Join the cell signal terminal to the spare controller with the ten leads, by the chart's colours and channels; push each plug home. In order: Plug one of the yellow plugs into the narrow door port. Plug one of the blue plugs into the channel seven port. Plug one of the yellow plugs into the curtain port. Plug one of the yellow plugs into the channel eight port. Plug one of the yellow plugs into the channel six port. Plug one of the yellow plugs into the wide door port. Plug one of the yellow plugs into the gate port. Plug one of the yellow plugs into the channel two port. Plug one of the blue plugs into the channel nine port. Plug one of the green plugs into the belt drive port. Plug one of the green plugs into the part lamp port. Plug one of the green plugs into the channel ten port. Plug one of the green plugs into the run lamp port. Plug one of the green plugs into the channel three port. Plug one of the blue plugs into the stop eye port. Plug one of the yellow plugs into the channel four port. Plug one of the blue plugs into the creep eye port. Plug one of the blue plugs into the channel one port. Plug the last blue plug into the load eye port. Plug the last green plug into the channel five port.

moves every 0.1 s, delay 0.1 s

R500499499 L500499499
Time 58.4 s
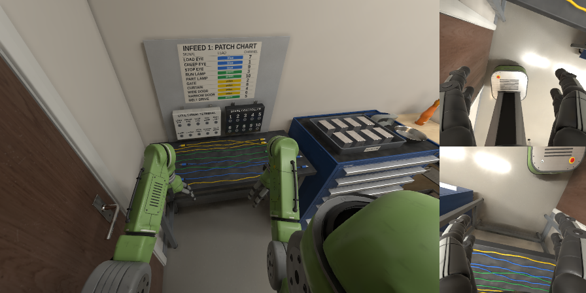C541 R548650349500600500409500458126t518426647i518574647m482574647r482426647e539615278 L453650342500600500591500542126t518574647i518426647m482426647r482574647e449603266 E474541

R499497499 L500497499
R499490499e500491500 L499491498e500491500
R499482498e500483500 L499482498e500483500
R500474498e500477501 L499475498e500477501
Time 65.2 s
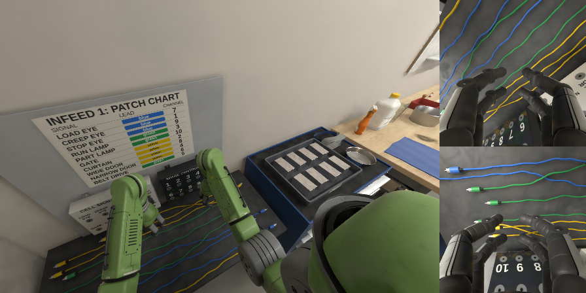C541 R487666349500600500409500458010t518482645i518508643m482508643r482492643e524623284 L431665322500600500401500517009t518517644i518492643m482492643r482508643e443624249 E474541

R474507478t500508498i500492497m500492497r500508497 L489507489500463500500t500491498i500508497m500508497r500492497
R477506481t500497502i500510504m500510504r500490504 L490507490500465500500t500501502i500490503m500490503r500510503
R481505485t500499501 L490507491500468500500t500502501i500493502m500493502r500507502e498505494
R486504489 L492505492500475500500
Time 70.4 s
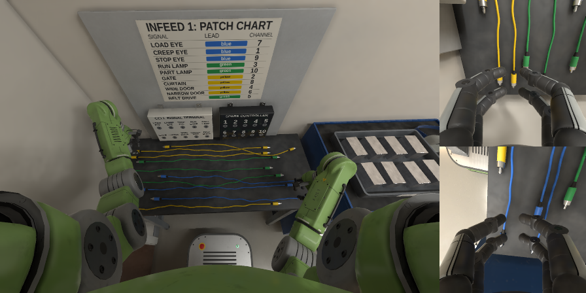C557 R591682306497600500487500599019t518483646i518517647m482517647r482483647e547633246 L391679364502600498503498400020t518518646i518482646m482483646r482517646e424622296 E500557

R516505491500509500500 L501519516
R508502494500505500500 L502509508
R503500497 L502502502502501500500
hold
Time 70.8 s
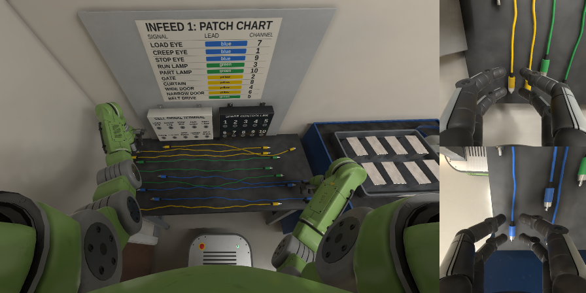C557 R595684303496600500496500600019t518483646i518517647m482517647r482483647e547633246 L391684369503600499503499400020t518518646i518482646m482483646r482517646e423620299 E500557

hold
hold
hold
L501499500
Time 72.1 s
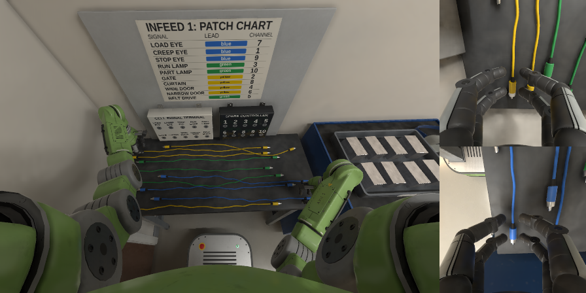C557 R595689303497600499500501600019t518483646i518517647m482517647r482483647e547635246 L392689369503600500504499400020t518518646i518482646m482483646r482517646e423620300 E500557

R500513499t500502500i500498500m500498500r500502500 L501511498t500498500i500502500m500502500r500498500
R500509499t500504498i500492497m500492497r500508497 L501507499t500497499i500505499m500505499r500495499
R500506499t500512495i500482492m500483493r500518493 L500506498t500488495i500517493m500517493r500483493
Rt500516493i500475488m500475489r500525489 Lt500483493i500525489m500525489r500475489
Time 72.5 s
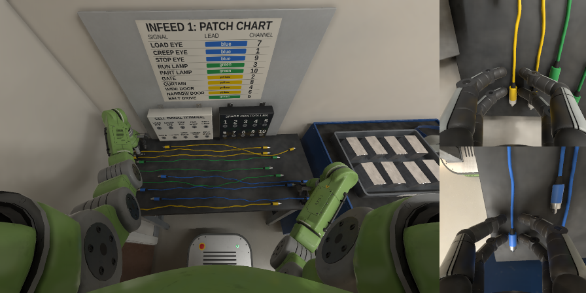C557 R595693304497600500501500600011t518486645i518513645m482513645r482486645e547637246 L392693370502600500504500400014t518515646i518485646m482485646r482515646e423620301 E500557

Rt500520490i500472483m500468482r500532482 Lt500478489i500530482m500532482r500468482
Rt500522487i500469479m500463476r500538476 Lt500478487i500530480m500537476r500462476
Rt500522487m500463476 Lt500478487
Rt500522487 Li500530479
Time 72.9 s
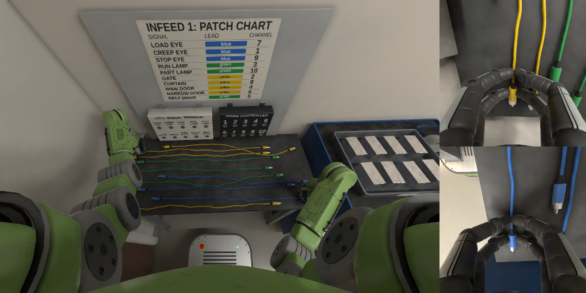C557 R595693304497600500501500600000t518492643i518504642m482511644r482488644e547637247 L392693370502600500504500400000t518507643i518494642m482489644r482512644e423620301 E500557

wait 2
R499494499500500500500 L502494499500500500500
R498484500500499499500 L502484497500500501500
R492474506501496498500 L501471493500500502500m500537476r500462476
R482472511501493499500m500463476 L502465484500501502500
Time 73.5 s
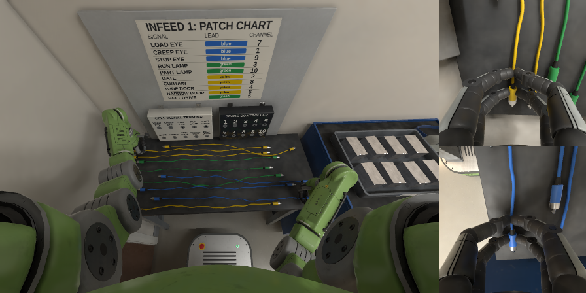C557 R595689304499600500500500600000t518492643i518504642m482511644r482488644e547635245 L392689369501600500504500400000t518507643i518494642m482489644r482512644e424622298 E500557

R471477519500488499500 L509466474500505501500
R462484526500483500500t500522487r500538475 L519472469499510500500
R458489531500481501500 L532481477499517500500i500531479r500462475
R458490532500481501500 L541489489499523500500
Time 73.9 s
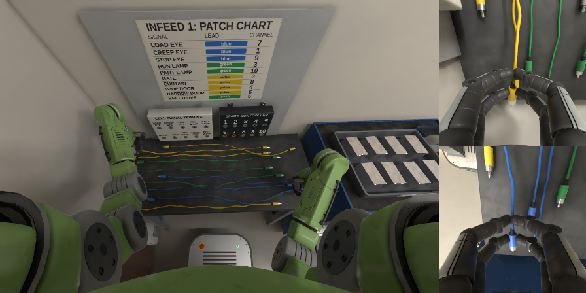C557 R582680314501600500481500598000t519492643i518504642m482511644r482488644e548633247 L397676360499600501494501400000t518507643i518495642m482489644r482511645e430627289 E500557

R458491533500481501500 L545496497498526499500t500478487
R457491532500480501500 L546498500498526499500
R456491531501478501500 L545497501499526500500
R457491530501476501500e498492524 L545497500500526500500
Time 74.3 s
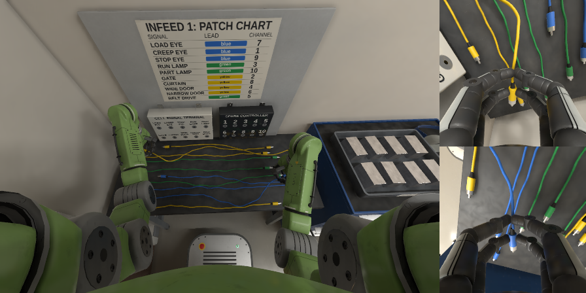C557 R564677327501600499454501589000t519492643i518504642m482511644r482488644e548631255 L416674358499600500459499409000t519507643i518495643m482489644r482511645e438628285 E500557

R458493528501475501500e496492526 L545497500500526499500
R460495527500474501500i500470479e494492527 L544497500500525499500e508498499
R462496527500473501500e493493527 L544498500500525499500e508502500
R462496527501473501500 L545497501500526500500
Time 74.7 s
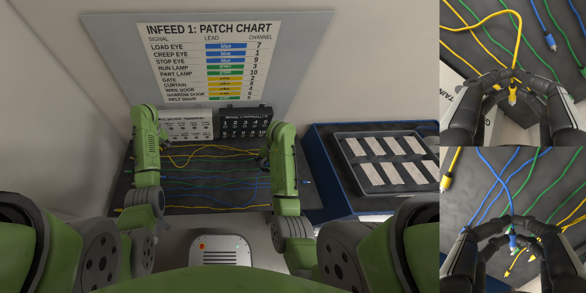C557 R545676341501600499422501563000t519492644i518504642m482511644r482488644e546629266 L436675358499600500425500434000t519507643i518495643m482489644r482511645e444630284 E500557

R462496526501474501500 L545498501500526500500
R463496525501474501500 L544497501500525499500
R463496525501474501500 L544497500500525499500
R463496525501474501500 L543497500500525500500
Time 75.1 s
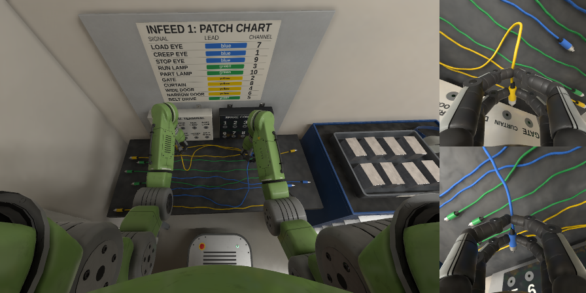C557 R529674352501600499404501530000t519492643i518504642m482511644r482488644e541626277 L455674359499600500406500465000t519505643i518496642m482489644r482511645e450629283 E500557

R466498526500476501500 L540500503500524500500m500538475r500461475
R472500526501479501500 L534501507500521499500
R483504523501486501500 L520505511500515499500
R493506517501492501500 L508507513500508499500t500479487r500461474
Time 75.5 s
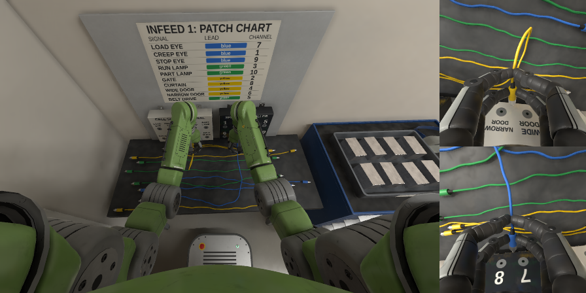C557 R518674362500600499400500502000t519493643i518504642m482511644r482488644e536621289 L468674361499600500400499493000t519505643i518496643m482489644r482511645e455627287 E500557

R499505510t500521487i500470479m500462475r500539475 L501505508i500531478m500539475
R501501503501499500500
L500498498501500500500
L500498498m500539474
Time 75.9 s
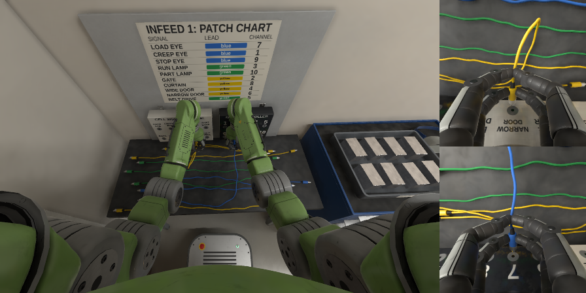C557 R517676365500600499400500498000t519494643i518504642m482511644r482488645e535621290 L469676363500600500400500497000t519505643i518495643m482489645r482511645e456627288 E500557

hold
hold
hold
Ri500469478
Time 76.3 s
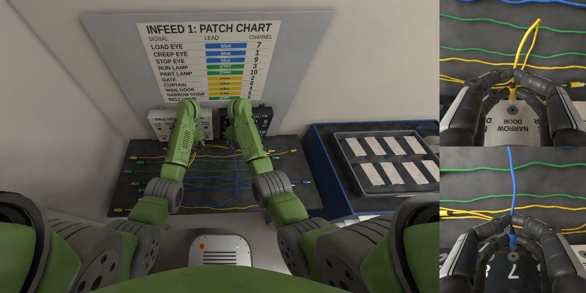C557 R517676365500600500400500498000t519494643i518504643m482511645r482488645e536621291 L469676364500600500400500497000t519505643i518495643m482489645r482511645e456627289 E500557

hold
hold
hold
hold
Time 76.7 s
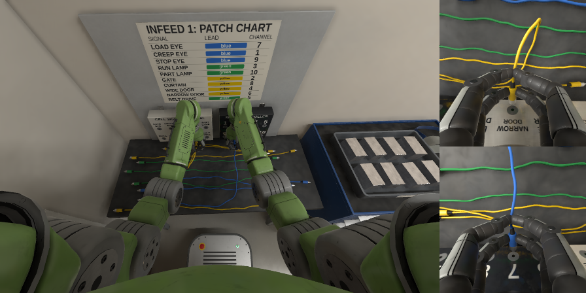C557 R518676365500600500400500498000t519494643i518504643m482511645r482488645e536621290 L469676364500600500400500497000t519505643i518495643m482489645r482511645e456627288 E500557

R500500501 L500499502
R500500504 L499499504
R500499505 L499499505
R500499504 L499499504
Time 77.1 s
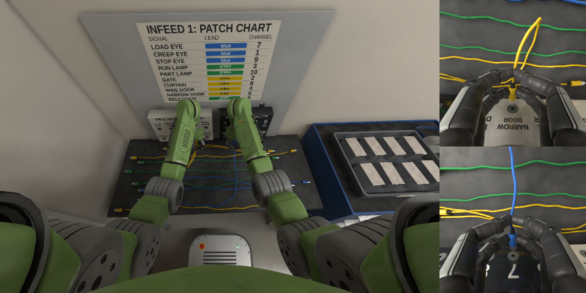C557 R517676367500600500400500498000t519494643i518504643m482511645r482488645e535620292 L469676365500600500400500497000t519505643i518495643m482489645r482511645e456626290 E500557

R500499504 L500499504
R500499504 L500499503
R500499505 L500499504
R500499506 L500499507
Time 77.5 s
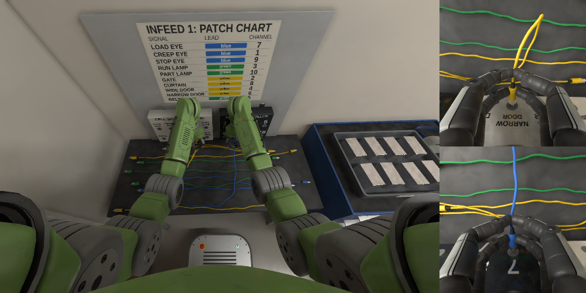C557 R517676369500600500400500498000t519494643i518504643m482510644r482488645e535619294 L469676367500600500400500497000t519505643i518495643m482489645r482511645e456625292 E500557

R500499508 L500500509
R500499510 L499500510
R500499511 L499499511
R500499512501500500500 L499499512
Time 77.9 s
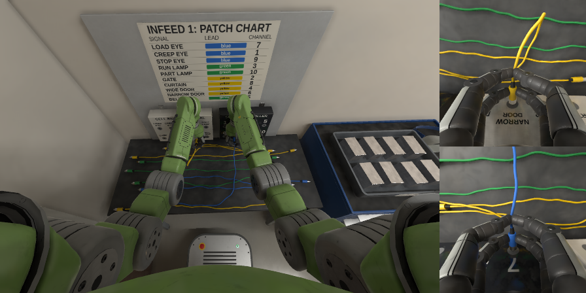C557 R517676372500600499400500498000t519494643i518504643m482510644r482488645e535618299 L469676370500600500400500497000t519505643i518495643m482489645r482512645e456624297 E500557

L500499511
R500500507 L500500508
R500500503 L500500504501500500500
R500500499r500540474 L500500500
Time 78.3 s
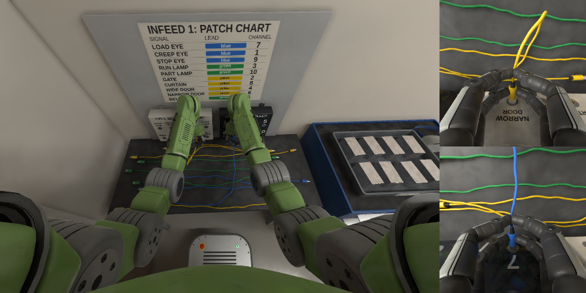C557 R517676373500600499400500498000t519494643i518504643m482510645r482488645e535618300 L469676372500600500400500497000t519505643i518495643m482489645r482512645e456624298 E500557

R500500499 L500500499
hold
hold
Rr500539474 Li500531478
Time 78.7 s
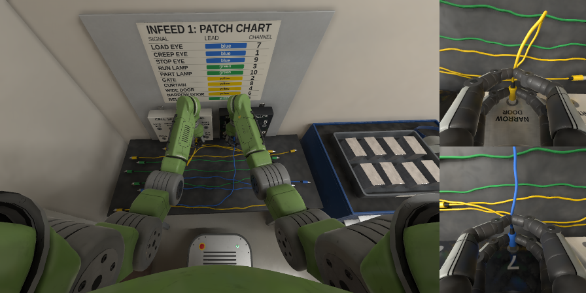C557 R517676371500600500400500498000t519494643i518504643m482510645r482488645e535619296 L469676370500600500400500497000t519505643i518495643m482489645r482512645e456625294 E500557

Rt500514493i500478487m500471484r500531483 Lt500486492i500522486m500530483r500470482
Rt499500500i500497498m500490496r500511495 Lt500500499i500503498m500510495r500489495
Rt500490503i500512503m500505501r500497501 Lt500511503i500489503m500495501r500504501
Rt500488504i500515504m500507502r500494502 Lt500512503i500486504m500493501r500506501
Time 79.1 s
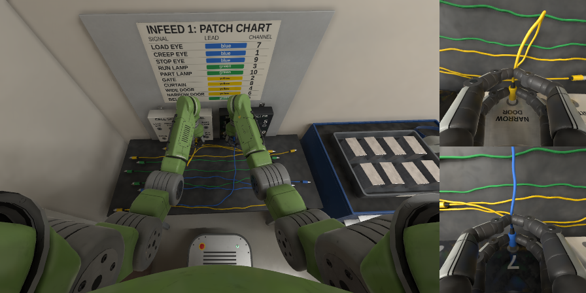C557 R517676371500600500400500498000t518492644i518505643m482512645r482487646e535619296 L469676370500600500400500497000t519508643i518495643m482488645r482513646e456625294 E500557

Rt500488504i500514504m500507502 Lt500513504i500486504m500493502r500506501
R500499498t500496501i500506502r500496501 Lt500505502i500494502m500496501
R501491493500502500500m500501500r500499500 L500496496500499500500t500500501r500501500
R503483488500505500500 L500491493t500498500m500501500
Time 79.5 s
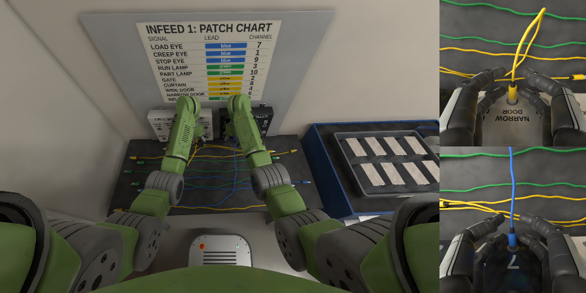C557 R517674369500600500400500500020t519482647i518518647m482518647r482482647e535619294 L469675368500600500400500496020t519518647i518482647m482482647r482518646e456625293 E500557

R512482487500512500500t500501500 L500486490500498500500m500501500
R522487488500519500500 L498484489500497500500
R530494492500524500500 L489488489
R533500496499526500500 L479493491
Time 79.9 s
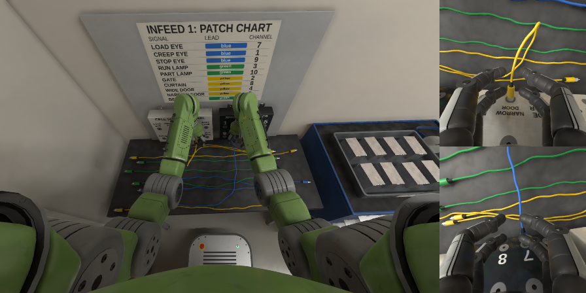C557 R525670366500600501403500523019t519483647i518518647m482518647r482482647e539620291 L467670366500600501400500493019t519518647i518482647m482482647r482518646e455625291 E500557

R534503498499527500500 L472499492
R534503497500527500500 L469501494
R533502496500527500500 L468503493500501500500
R533501496500527499500 L468502492
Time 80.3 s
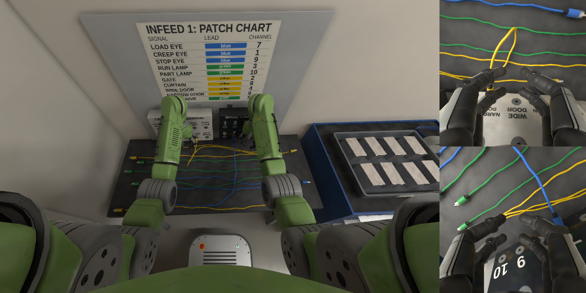C557 R539671365499600500419499559019t519483647i518518647m482518647r482482647e544623288 L454670363500600501400500494019t519518647i518482647m482483647r482518646e450626287 E500557

R534502496500527499500 L468503492500501501500
R534503496500527500500 L468502493500501501500
R534503496500527500500 L468503494
R534502497500527500500 L469504495500501500500
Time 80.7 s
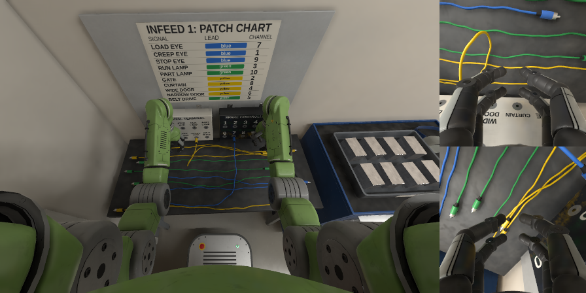C557 R553672364499600500448500585019t519483647i518518647m482518647r482482647e549625288 L441672361500600501400500495019t519518647i518482647m482483647r482518646e445627285 E500557

R533504498499527501500 L469507497501501500500
R532506500498526504500 L470510500502501501500e491501499
R529510502498524509500 L478514506505501501500e493501499
R525514505498521514500e522496512 L486517511506501501500e496505499
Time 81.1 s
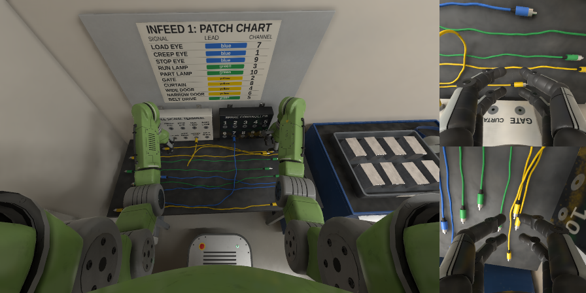C557 R567675364492600499483500599019t519483647i518518647m482518647r482482647e556625290 L429676361500600504400500497019t519518647i518482647m482483647r482518646e442627284 E500557

R516518509498514519500 L494516513507500501500
R508518511499507521500 L499513513506500500500
R502515509500503518500 L502511510505500500500
R499509505500501512500 L502507506
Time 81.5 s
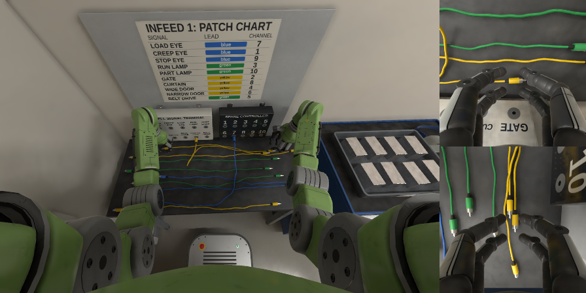C557 R570682368466594498497501600019t519483647i518518647m482518647r482482647e565621296 L427682367500599511400500497019t519518647i518482647m482483647r482518646e441629284 E500557

R498504502501500506500 L501503502502500500500
hold
L499499498501500500500
hold
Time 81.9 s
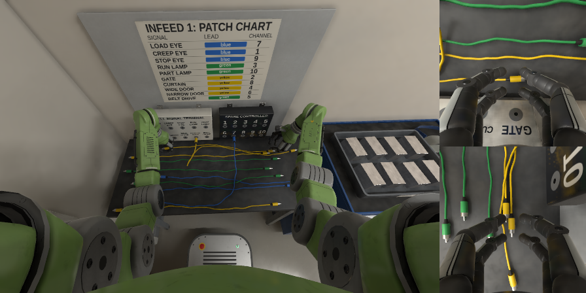C557 R569683368461592499497500600019t519483647i518518647m482518647r482482647e566621297 L428682368500599513400500497019t519518647i518482647m482483647r482518646e441630284 E500557

R500499499
L501500500
hold
R500499498
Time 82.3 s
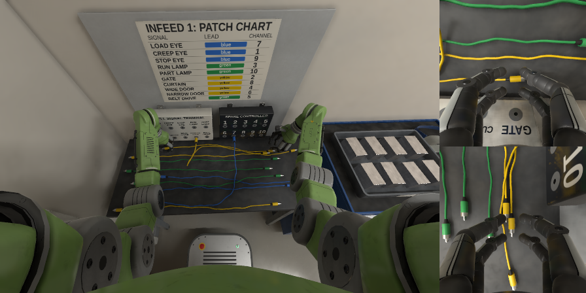C557 R570683368461592499497500600019t519483647i518518647m482518647r482482647e566621297 L428683368500599513400500497019t519518647i518482647m482483647r482518646e441630284 E500557

hold
hold
hold
R497504499 L501503500502500500500
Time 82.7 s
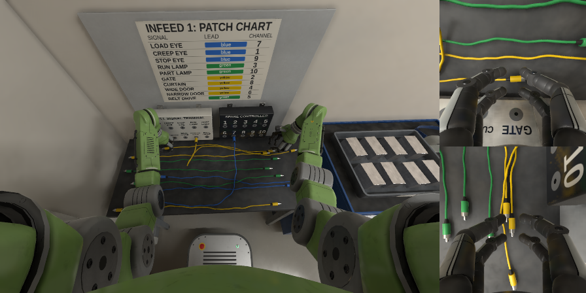C557 R570683368461592499497500600019t519483647i518518647m482518647r482482647e566621297 L428683368500599513400500497019t519518647i518482647m482483647r482518646e441630284 E500557

R494510499i500499500m500499500r500501500 L503506502505500500500
R492513498 L505510504507500501500
R492513498 L507512505509500501500
R493512498 L506511504508500500500
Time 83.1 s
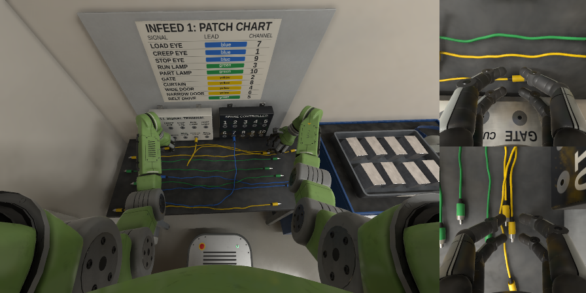C557 R567688368461592499497500600018t519483647i518517647m482517647r482483647e565622296 L430687370499598521400499497019t519518647i518482647m482483647r482518646e442633280 E500557

R494510498500499500500t500503500i500497500m500497500r500504500 L504508503506500500500
R496506499t500505500i500495500m500495500r500505500 L502508503
Rt500503500i500498500m500498500r500502500 L501509504
Rt500508497i500488495m500488496r500513495 L500508504
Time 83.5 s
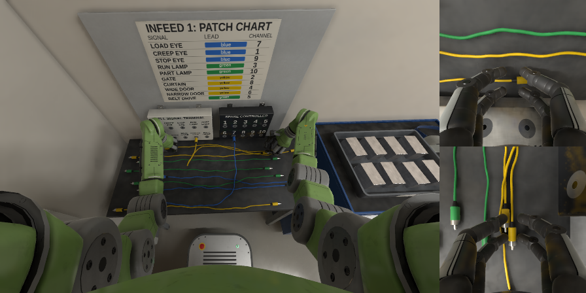C557 R565691368461592498496500600011t519487647i518514647m482513647r482485647e565623297 L431690372499596526400500497019t519518647i518482647m482483647r482518646e443634279 E500557

Rt500502500i500498500m500498500r500503500 L500507502
Rt500507497i500489496m500489496r500512495 L499504499497500500500
R501500499t500511495i500484492m500480490r500521490 L499504494493500500500
R506500502t500498501i500504501m500500501r500501500 L500504492492500499500
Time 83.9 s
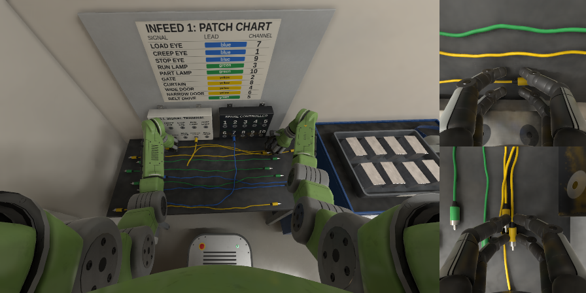C557 R565691369461592498496500600000t519493644i518505644m482511646r482488646e564623297 L431692373499597522400499497018t519517647i518483646m482483647r482518646e442633282 E500557

R511500505i500507503m500501501 L500503492494500499500t500501500
R515500506 L500503490494500500500
R517500507500501500500t500498501 L501503487495500500500
R517499507r500502500 L501502484r500500501
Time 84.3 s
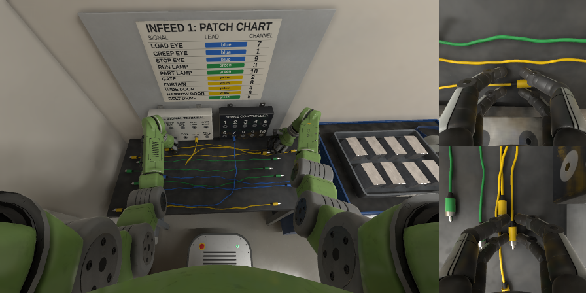C557 R572691371461592498497500600007t519489646i518511646m482513647r482487647e568619301 L432692368499599514400500497018t518517647i518484646m482483647r482518646e443632283 E500557

R514499505t500496500i500503500m500502499r500500499 L500502482i500498501
R509499502t500494500i500506500m500505499r500496499 L500502482499500500500
Rm500506499r500495499 L500500484
Rm500504500r500496500 L500493489499498500500
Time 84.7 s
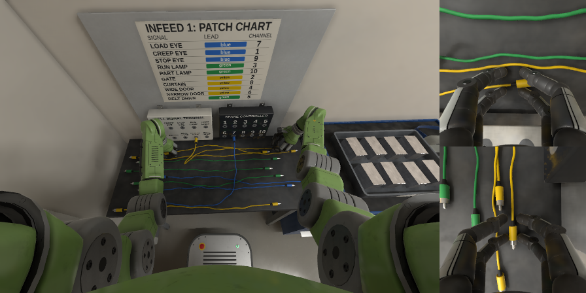C557 R575691373461592498497501600017t519483647i518516647m482518646r482483646e571615304 L431692362499599513400500497019t518518647i518483647m482483647r482518647e443634278 E500557

R499497500m500501500 L499486494499496500500i500498500
R499491499 L500484496497489499500i500499500
R500485499 L500488494495482499500i500500499
R505483496501498496500 L500491494495477499500i500501500
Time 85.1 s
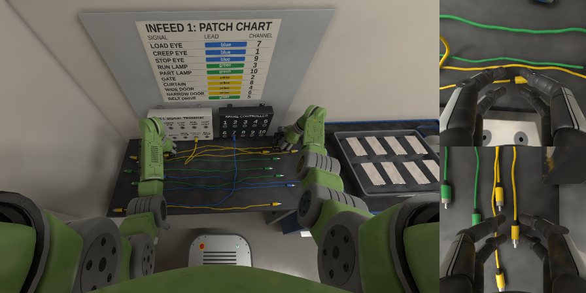C557 R575688373461592499497500600019t519483647i518517647m482518646r482482646e571616303 L432687360498600510402500482020t518518647i518482647m482483647r482518647e443633278 E500557

R512484494501496492500 L500494494495475498500
R520490491501493487500 L500496495495474498500
R526496490501491483500 L499497496496474498500
R527500489502491483500 L500497499497474498500
